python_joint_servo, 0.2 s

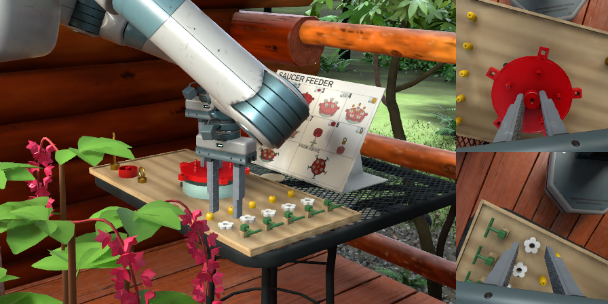R joints 0 56 -32 125 -136 88 -130, 350 -362 785, 0 0 -100, 7 100 0, 50. L joints 70 -14 -105 58 -102 72 -103, 555 -202 815, 0 0 -100, 0 100 0, 29. Torso joints 819. Camera -816 -1031 1292, 84 48 -27, 50 -87 0
right.servo_j([-0.006, 0.975, -0.550, 2.187, -2.367, 1.537, -2.269])
right.gripper.move(0.050)
left.servo_j([1.226, -0.250, -1.838, 1.020, -1.774, 1.251, -1.794])
left.gripper.move(0.029)
torso.move(0.819)

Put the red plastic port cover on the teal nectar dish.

left.servo_j([1.200, -0.262, -1.850, 0.981, -1.786, 1.230, -1.811])
left.gripper.move(0.020)
